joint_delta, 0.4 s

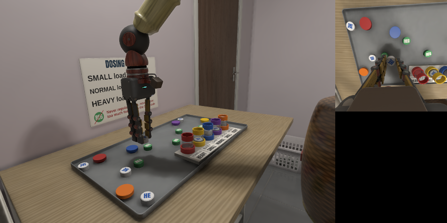R joints -35 30 30 77 0 43 30, 559 375 101, 0 0 -100, 9 -100 0, 30. Torso joints 301. Camera 108 681 316, 71 -66 -26, -69 -72 -5

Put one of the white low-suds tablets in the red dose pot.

R539383542627498454464495
